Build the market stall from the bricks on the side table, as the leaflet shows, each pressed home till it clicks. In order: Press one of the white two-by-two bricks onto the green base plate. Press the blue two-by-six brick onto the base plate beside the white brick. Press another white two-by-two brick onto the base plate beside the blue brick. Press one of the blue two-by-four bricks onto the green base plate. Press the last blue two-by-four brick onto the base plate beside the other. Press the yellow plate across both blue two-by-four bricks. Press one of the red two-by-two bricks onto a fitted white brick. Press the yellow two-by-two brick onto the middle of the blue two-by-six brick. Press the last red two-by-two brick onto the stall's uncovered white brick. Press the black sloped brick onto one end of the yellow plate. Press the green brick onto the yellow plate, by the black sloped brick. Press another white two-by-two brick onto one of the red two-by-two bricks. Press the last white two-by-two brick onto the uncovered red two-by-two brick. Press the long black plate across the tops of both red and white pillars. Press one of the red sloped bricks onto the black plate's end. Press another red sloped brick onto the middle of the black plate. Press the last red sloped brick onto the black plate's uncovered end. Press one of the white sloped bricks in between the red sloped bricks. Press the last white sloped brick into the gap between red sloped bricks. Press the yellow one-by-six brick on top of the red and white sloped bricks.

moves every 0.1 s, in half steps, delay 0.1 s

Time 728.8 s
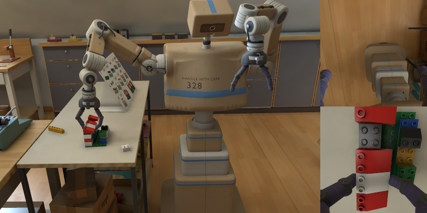C522 R416647555492600500600508505041t500471645i500529646e427548602 L587594523500600500400500501126t500575646i500426647e618530572

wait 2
R503496503t500519494i500473491
R501494501t500506499i500490498
Rt500499500i500501500
R501490501t500497500i500503500
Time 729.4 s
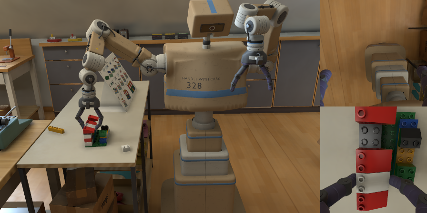C522 R416647555492600500600508505043t500470646i500530646e427548602 L587594523500600500400500501126t500575646i500426647e618529572

R503474503t500496500i500504500
R510456498500498500500t500495500i500505500
R535446485500494500500
R561444471501490499500e525476482
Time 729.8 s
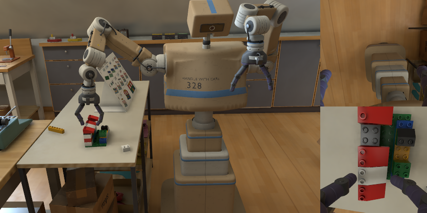C522 R418641554492600500599508506053t500465646i500534646e429545603 L587594523500600500400500501126t500575646i500426647e618529572

R586464459501486496500e516492464
R601488448501482493500e508506446
R609516445501480490500i500500501
R609542445501482490500e514522416
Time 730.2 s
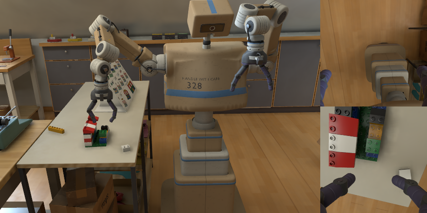C522 R436635544495600500598505518056t500464646i500536646e433542597 L587594523500600500400500501126t500575646i500426647e618529572

R601566451500484492500e511538410
R583578459498486493500e510548415
R558568474498490496500e503548433
R535550485498494496500e502538456
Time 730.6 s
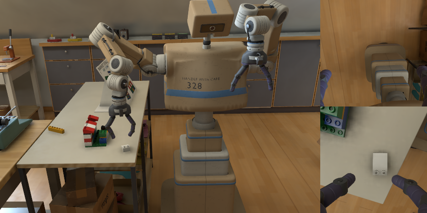C522 R456650533499600501596501529056t500464646i500536647e437548578 L587594523500600500400500501126t500575646i500426647e618529572

R517526493e500522479
R507508498
hold
hold
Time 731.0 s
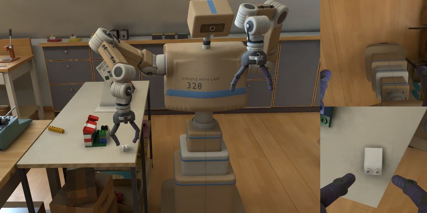C522 R459655532500600500595500531056t500464646i500536647e437553572 L587594523500600500400500501126t500575646i500426647e618529572

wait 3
R500496503
hold
R501496501
hold
hold
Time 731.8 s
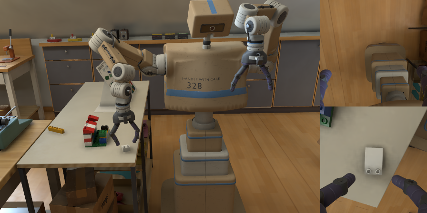C522 R459655532500600500595500531056t500464646i500536647e437553573 L587594523500600500400500501126t500575646i500426647e618529572

R500512503t500505501i500495500
R500528503
R501528501t500505500i500495500
R501520501t500506500i500494500
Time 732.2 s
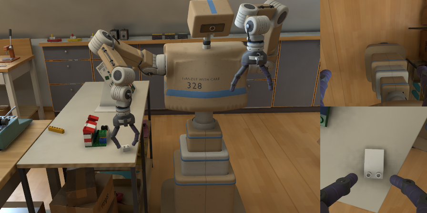C522 R459659532500600500595500531048t500468646i500532647e437555571 L587594523500600500400500501126t500575646i500426647e618529572

R500510503t500506500i500494500
R501502501t500505500i500494500
Rt500506500i500494500
Rt500506500i500494500
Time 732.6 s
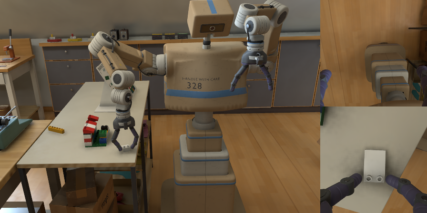C522 R459662532500600500595500531034t500475646i500526647e437557570 L587594523500600500400500501126t500575646i500426647e618529572

Rt500506500i500494500
Rt500504499i500493498
Rt500513495i500480492
Rt500521490i500469485
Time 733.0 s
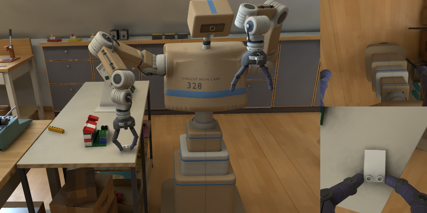C522 R459662532500600500595500531028t500478647i500522647e437557570 L587594523500600500400500501126t500575646i500426647e618529572

Rt500524489i500466483
Rt500524489i500465483
R499494504500502500500
R484480515500516500500
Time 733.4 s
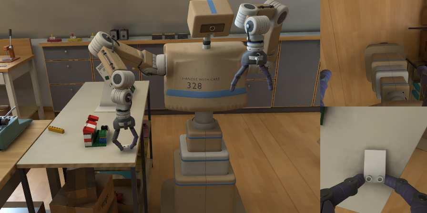C522 R459662532500600500595500531025t500480646i500521646e437557570 L587594523500600500400500501126t500575646i500426647e618529572

R466460529499536501500
R440432546499560501500
R422412559501578501500
R416402567503588500500
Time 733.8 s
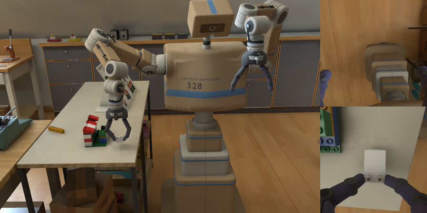C522 R449651539500600499600500498025t500480646i500521646e430555581 L587594523500600500400500501126t500575646i500426647e618529572

R413402567501592501500e487472601
R412416568503592503500e513450590
R413438567503590503500e527446572
R409466569501594501500e515474562
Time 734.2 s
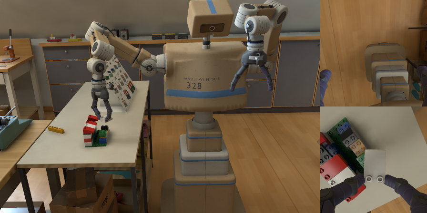C522 R430633553501600499577499436025t500480646i500521646e426550604 L587594523500600500400500501126t500575646i500426647e618530572

R412496568501590501500e507492546
R420516562501580501500e498506533
R433522550503568503500
R455522535503548503500
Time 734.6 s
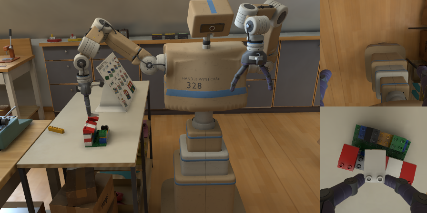C522 R412634566501600499525499403025t500480646i500521646e427547617 L587594523500600500400500501126t500575646i500426647e618529572

R474516523500528503500
R489508512500512503500
hold
hold
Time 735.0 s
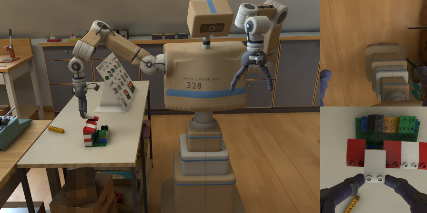C522 R407637570500600500506500400025t500480646i500521646e425550620 L587594523500600500400500501126t500575646i500426647e618529572

hold
hold
R502498504496500499500
R502502507486502498500
R500506508481502497500
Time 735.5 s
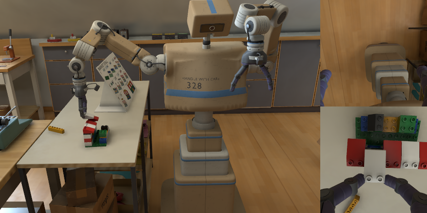C522 R407637570500600499506499400025t500480646i500521646e425551620 L587594523500600500400500501126t500575646i500426647e618529572

R500508508486500498500
R503506505492500500500
R502502504
R502498504503500500500
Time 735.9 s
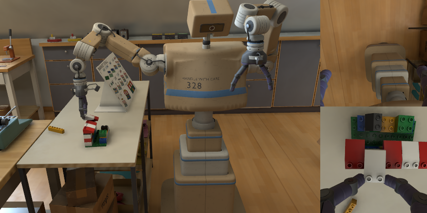C522 R406640571502599489505488401025t500480646i500521646e425554628 L587594523500600500400500501126t500575646i500426647e618529572

R503500500517500499500
R504504496523500502500
R503508497514500502500
R501508501
